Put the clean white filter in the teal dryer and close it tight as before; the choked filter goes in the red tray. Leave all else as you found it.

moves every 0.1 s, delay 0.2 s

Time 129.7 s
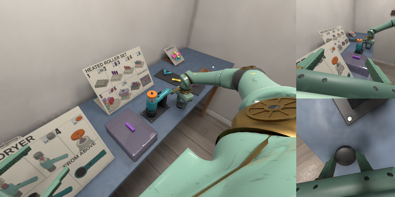C545 R553658387501600500453500589050e582564333 L435586278533514593591522465110e430611164

R498475499500490500500
R495465498500483500500
R488457497500477500500
R479454495500472500500
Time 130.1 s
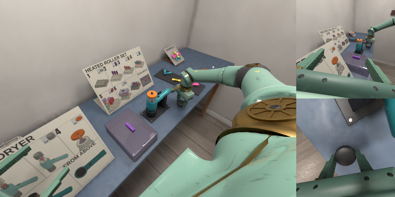C545 R552650387501600501444500583050e586558333 L435586278533514593591522465110e430611164

R470457493499471500500
R463462492499472500500
R458466491499472499500
R455469491499473499500
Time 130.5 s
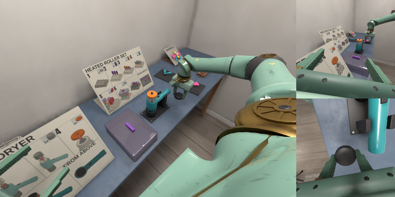C545 R541631385500600501416500554050e587552334 L435586278533514593591522465110e430611164

R454470491500473500500e479493513
R455470490500473500500
R455470490500474500500
R456472490499474500500
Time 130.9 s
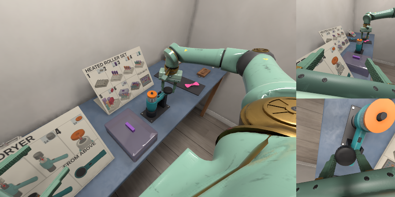C545 R522617381501600501401501514050e578550339 L435586278533514593591522465110e430611164

R461479491499475500500
R468487493500478500500
R481498496500484501500
R493506498500490501500
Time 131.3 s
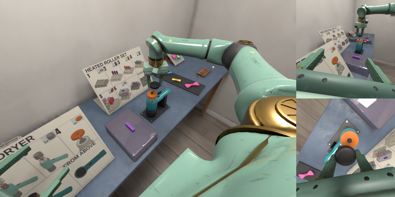C545 R504607376501600500403501475050e567547344 L435586278533514593591522465110e430611164

R499507499
hold
hold
hold
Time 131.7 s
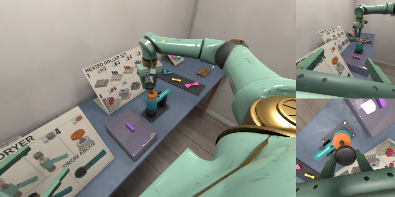C545 R500608376500600500407501463050e565548344 L435586278533514593591522465110e429611164

R503500495500496500500
R507501489500492500500
R509504486500490500500
R508506486500489500500
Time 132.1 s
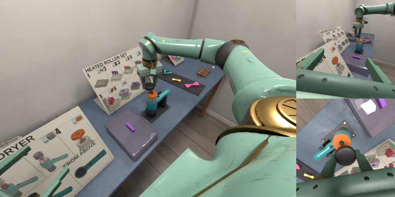C545 R501608374500600500409500459050e567548343 L435586278533514593591522465110e430611164

R505508491500493500500
R502508497
R500507500
R500506500
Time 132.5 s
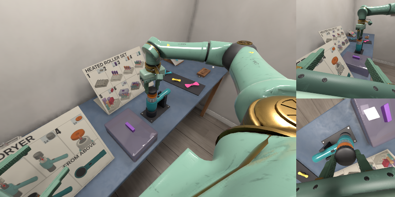C545 R504612370500600500415500448050e570549342 L435586278533514593591522465110e429611164

R500504500
hold
hold
R500502500500511500500
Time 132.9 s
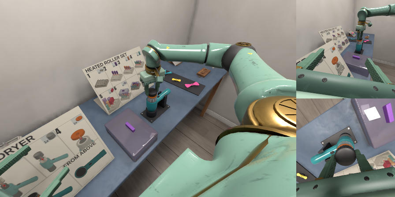C545 R504613370500600501415501448050e570549342 L435586278533514593591522465110e430611164

R501502500500524500500
R501502500500538500500
R501502500499548500500
R500502500499552500500
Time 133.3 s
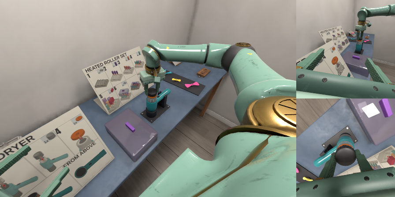C545 R504613370500600501404501471050e570550342 L435586278533514593591522465110e430611164

R500502500500553500500
R500502500500553500500
R500502500499554500500
R500502500499554500500
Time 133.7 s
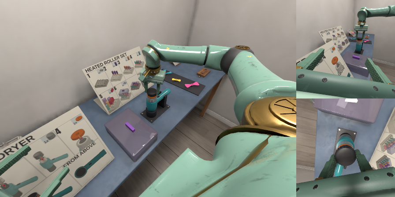C545 R504613370501600501412500548050e570552342 L435586278533514593591522465110e429611164

R500502500499553500500
R500502500499553500500
R500502500499554500500
R500502500499553500500
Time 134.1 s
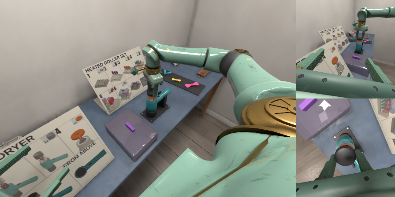C545 R504613370501600501475499597050e570555341 L435586278533514593591522465110e430611164

R500502501499553501500
R500502501499554501500e499512497
R501502501499554501500
R501503501499553501500
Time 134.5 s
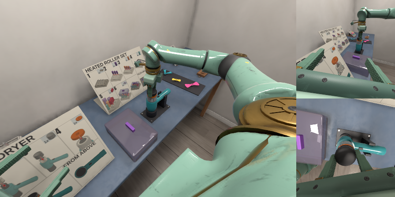C545 R504613370501600501553499585050e570559341 L435586278533514593591522465110e430611164

R501503501499553501500
R501503501499554501500
R501503501499554501500
R501503501499553502500
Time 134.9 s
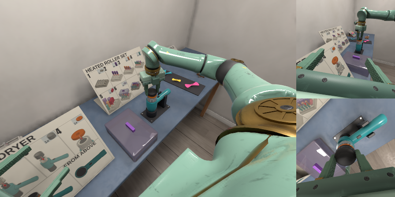C545 R504614370502600501598498520050e569563340 L435587278533514593591522465110e430611164

R502503501500554502500e502505498
R502503501500554501500
R502503502500553501500e502501499
R502503502500553501500
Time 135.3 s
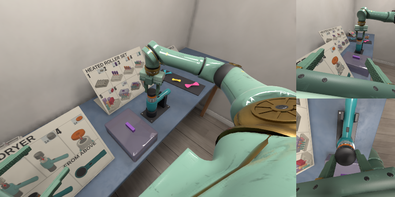C545 R504614370501600500582499442050e569565339 L435586278533514593591522465110e430611164

R502503502500554500500e503500499
R502503501500554500500
R502503501500553500500e502501499
R502503501500554500500
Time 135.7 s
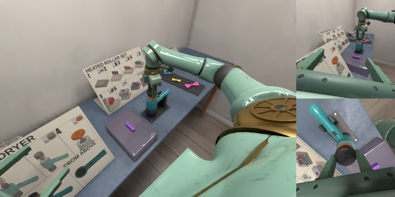C545 R503614370501600500514500401050e569565339 L435586278533514593591522465110e430611164

R502503501500552500500
R502503501499542500500
R502503501499530500517
R502503500499517500500
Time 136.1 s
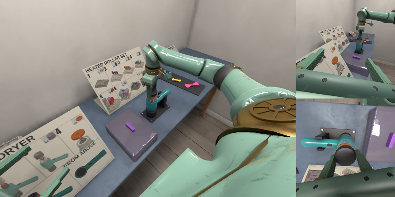C545 R503614370500600501441501420050e568567339 L435586278533514593591522465110e430611164

hold
hold
hold
R500499500
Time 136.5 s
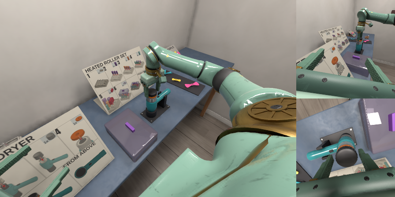C545 R504615370500600500425500434067e568568338 L435586278533514593591522465110e430611163

hold
hold
hold
hold
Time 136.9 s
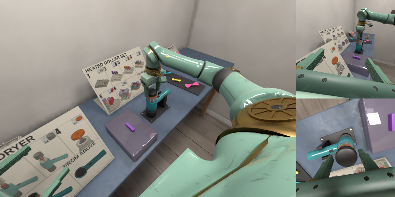C545 R504614370500600500425500434067e568568338 L435586278533514593591522465110e430611164

hold
R500500500500489500500
R500499500501476500500
R500499499501463500500
R500499499500452500500
R500499500500448500500
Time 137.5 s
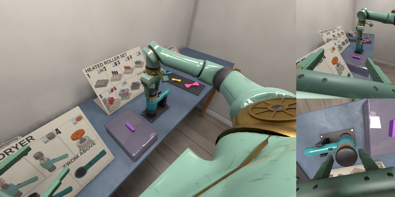C545 R504614370500600501444501417067e569566339 L435586278533514593591522465110e430611164

R500499500500448500500
R500499499500448500500
R500499499500447500500
R500500500500447500500
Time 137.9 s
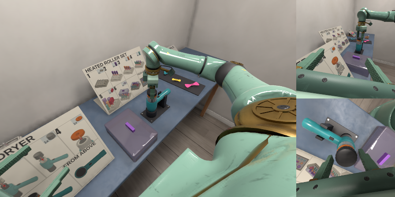C545 R504614370501600500520500402067e570562340 L435586278533514593591522465110e430611164

R500500500500447500500
R500499500501448500500
R500499500501448501500
R500499499500447500500
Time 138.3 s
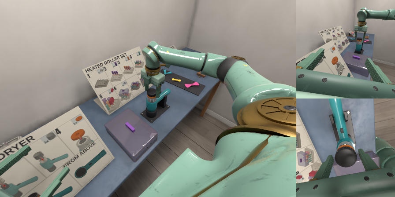C545 R504614370501600500585499448067e570558341 L435586278533514593591522465110e430611164

R500499499500448500500
R500499500500448500500
R500499500500447500500
R500499500500447500500
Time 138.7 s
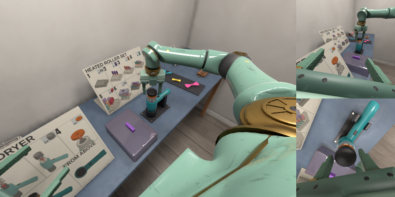C545 R504614370501600500597499526067e570555341 L435586278533514593591522465110e430611164

R500499499500448500500
R500499499500448500500
R500500500500447500500
R500500500500447500500
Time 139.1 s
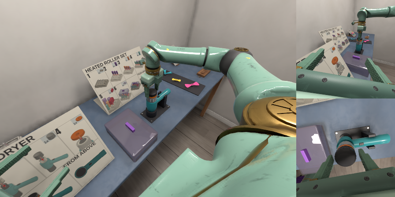C545 R504614370501600500547499588067e570552342 L435586278533514593591522465110e430611164

R500499500500448501500
R500499499500448500500
R500499499500447500500
R499499499500447500500
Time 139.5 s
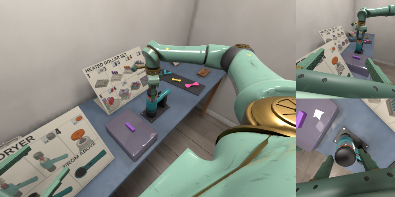C545 R504614370501600500468500595067e570550342 L435586278533514593591522465110e430611164

R500500500500448500500
R500499500500448500500
R500499500500447500500
R500499499500447500500
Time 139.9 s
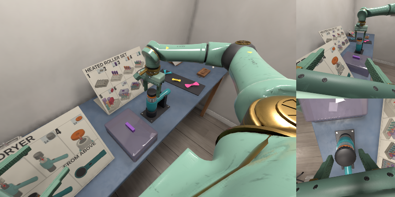C545 R504614369501600500409501542067e570547343 L435586278533514593591522465110e430611164

R500499499500450500500
R500500500501459500500
R500500500500471500500
R500499500500485500500
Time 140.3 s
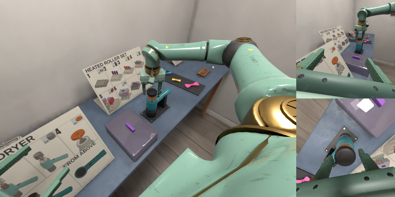C545 R504614369501600500406501466067e570545343 L435586278533514593591522465110e430611164

R500499500500495500500
hold
R500500499500501500477
hold
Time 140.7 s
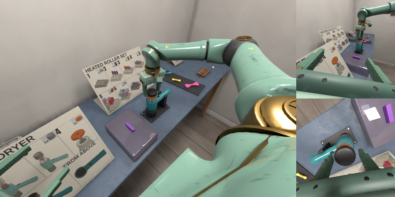C545 R504614370501600500415501447067e569545343 L435586278533514593591522465110e430611164

R501500500500500500500
hold
R500500499500502500500
R499500499500511500500
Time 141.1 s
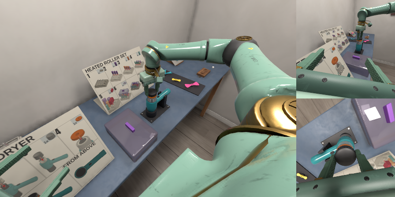C545 R504614370501600500415501448051e570545343 L435586278533514593591522465110e430611164

R499500499500523500504
R499500499500537500500
R500500499499548500500
R500500499499552501500
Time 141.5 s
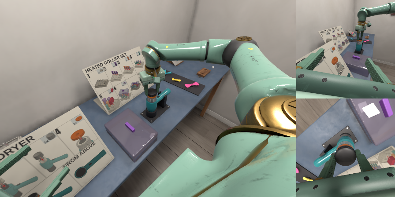C545 R504614370501600501404501471051e569546343 L435586278533514593591522465110e429611164

R499500499500553500500
R499500499500553500500
R499500499500553501500
R499500499500553501500
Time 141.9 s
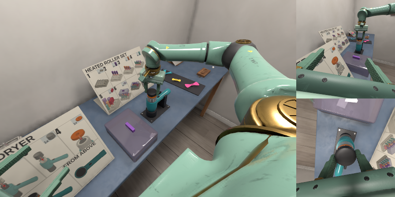C545 R504614370501600501413501548051e570548342 L435586278533514593591522465110e429611164

R499500499499552500500
R499500499499552501500
R499500499500553501500
R499500499500553500500
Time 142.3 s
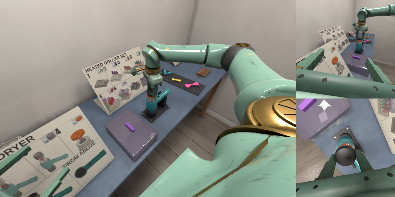C545 R504614370501600501475500597051e570551342 L435586278533514593591522465110e430611164

R499500499499552500500
R499500499499552501500
R499500499499553501500
R499501499499553501500
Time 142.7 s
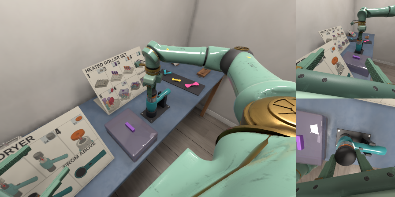C545 R504614370501600501553499585051e570553342 L435586278533514593591522465110e430611164

R500501500499553501500
R500501500499553501500
R500501500499552501500
R500501500500552501500
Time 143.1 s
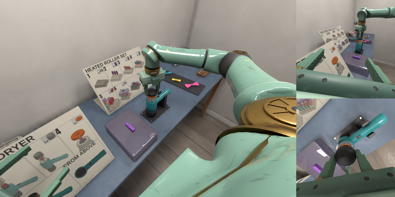C545 R504614370501600501598498519051e570556341 L435586278533514593591522465110e430611164

R500501500500553501500
R500501500500553501500
R500501500500553501500
R500501500500553501500
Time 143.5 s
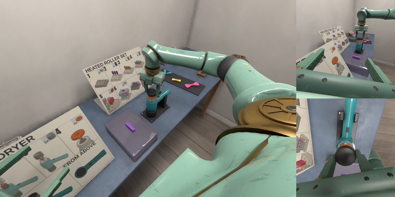C545 R503614369501600500581499442051e569559341 L435586278533514593591522465110e430611164

R500501500500552500500
R500501500500552500500
R500501500500553500500
R500501500500553500500
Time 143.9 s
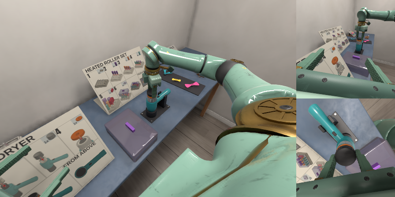C545 R503614370501600500514500401051e569563340 L435586278533514593591522465110e430611164

R500501499500551500500
R500502499500541500500
R500502499499529500516
R500502499499516500500
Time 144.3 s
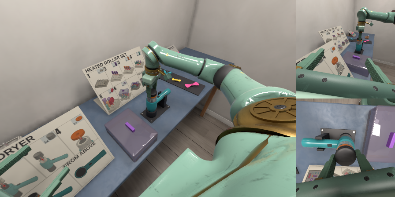C545 R503614370501600501440501420051e568567339 L435586278533514593591522465110e430611164

R500501500
hold
hold
hold
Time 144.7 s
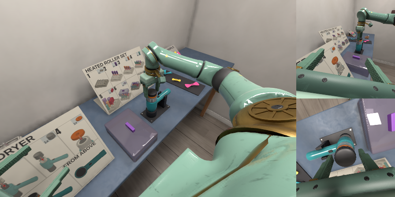C545 R503615369501600500425501434067e568568338 L435586278533514593591522465110e430611164

hold
R501499500500489500500
R501499500500476501500
R500499500500462501500
R500499500501452500500
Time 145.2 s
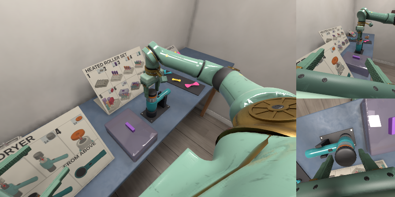C545 R503614369501600500438500422067e568567338 L435586278533514593591522465110e430611164

R500500500501448500500
R500499500500448500500
R500499500500448500500
R500499499500447500500
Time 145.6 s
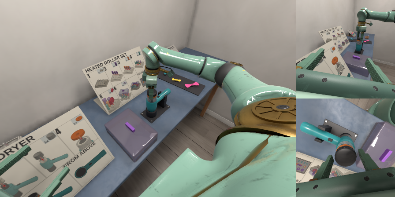C545 R503614370501600500510500401067e569563340 L435586278533514593591522465110e430611164

R500499499500447500500
R500499500501448500500
R500500500501448500500
R500500500500447500500
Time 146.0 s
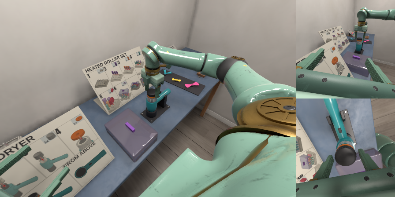C545 R503614369501600501580500439067e570559341 L435586278533514593591522465110e430611164

R500499500500448500500
R500499500500448500500
R500499500500447500500
R500499500500447500500
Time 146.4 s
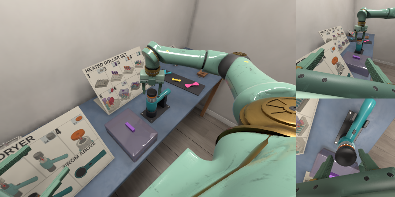C545 R503614370501600501599499516067e570555341 L435586278533514593591522465110e430611164

R500499500500448500500
R501499499500448500500
R501499500500447501500
R500499500500447501500
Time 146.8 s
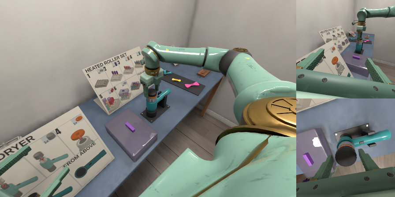C545 R504614369501600501556499583067e570553342 L435586278533514593591522465110e430611164

R500500500500448500500
R500500499500448500500
R500499499500447500500
R500499500501447500500
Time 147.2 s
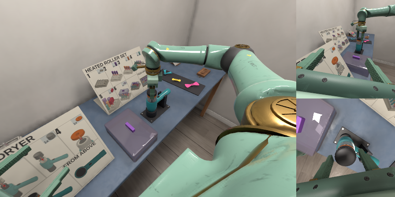C545 R504614370500600500478500598067e570550342 L435586278533514593591522465110e430611164

R500499500501448500500
R500500500500448500500
R500500500500447500500
R500499500500447500500
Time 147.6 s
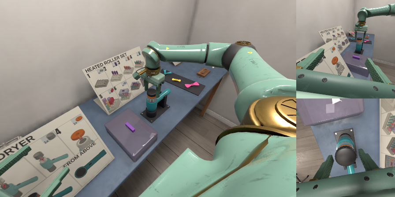C545 R504614370500600501414500551067e570548342 L435586278533514593591522465110e430611164

R500499499500448499500
R500500499500450499500
R500499500500458500500
R500499500500470500500
